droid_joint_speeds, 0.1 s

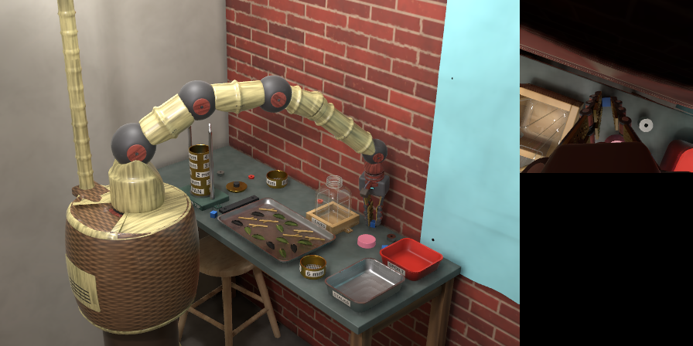R joints 26 59 22 49 10 44 -51, 763 -326 792, 15 5 -99, 32 -95 0, 17. Torso joints 260. Base. Camera -989 -1632 2046, 61 65 -45, 73 -68 0

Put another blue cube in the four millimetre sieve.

[0.00, -0.09, -0.01, 0.05, -0.01, 0.05, 0.01, 0.93, 0.000, 0.000, 0.000, 0.00]
